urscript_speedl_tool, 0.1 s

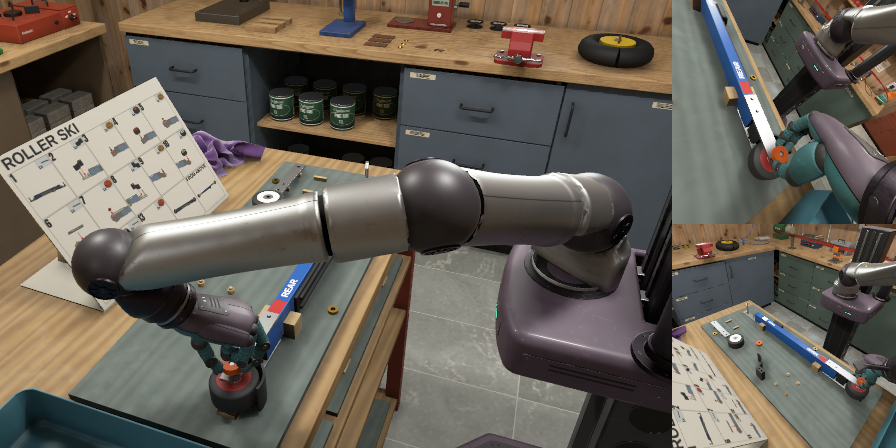R -138 583 541, 0 100 0, 94 -1 33, 20, tips 15 29 124, 24 63 125, 6 64 125, -10 43 56, -22 42 51. Base. Camera 676, 0 55 83, 100 -1 0

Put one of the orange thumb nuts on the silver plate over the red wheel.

speedl(in_tool([0.000, 0.000, 0.000, 0.00, 0.00, 0.00]), a=5)
rq_move(191)
set_thumb([0.002, -0.023, 0.002])
set_index([0.001, 0.024, 0.002])
set_middle([0.000, 0.023, 0.003])
set_ring([0.000, 0.000, 0.000])
set_little([0.000, 0.000, 0.000])
set_base([0.000, 0.000, 0.00])
